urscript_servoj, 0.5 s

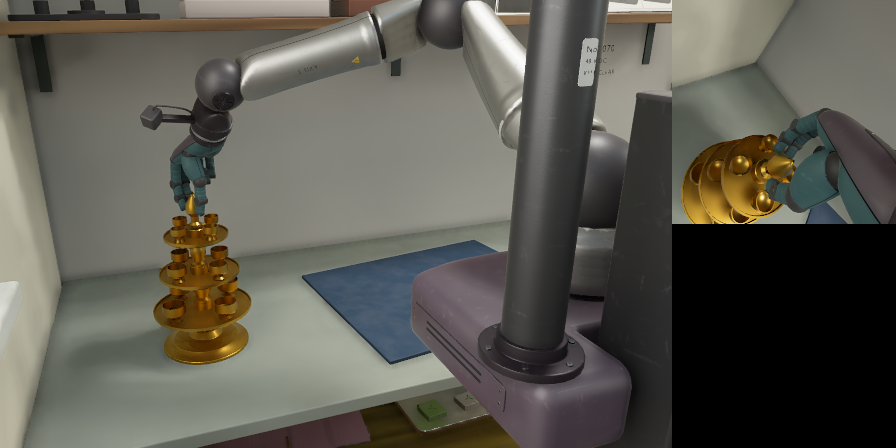R joints -1 60 68 84 89 -57 -111, 557 379 270, -1 -2 -100, 94 34 -1, 31, tips 15 24 124, 24 69 125, 6 70 126, -10 41 64, -21 38 57. Torso joints 831. Base. Camera -417 456 569, 89 -31 -34, -33 -94 -1
servoj([-0.0131, 1.0388, 1.1855, 1.4664, 1.5467, -0.9962, -1.9345])
rq_move(173)
set_thumb([0.015, 0.024, 0.124])
set_index([0.024, 0.069, 0.125])
set_middle([0.006, 0.070, 0.126])
set_ring([-0.010, 0.041, 0.064])
set_little([-0.021, 0.038, 0.057])
set_torso([0.831])
set_base([0.000, 0.000, 0.0000])

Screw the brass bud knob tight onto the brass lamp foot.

servoj([0.1416, 1.1736, 1.3565, 1.4472, 1.7109, -0.8272, -2.6643])
rq_move(235)
set_thumb([0.015, 0.032, 0.124])
set_index([0.024, 0.063, 0.125])
set_middle([0.006, 0.064, 0.125])
set_ring([-0.010, 0.040, 0.065])
set_little([-0.021, 0.039, 0.059])
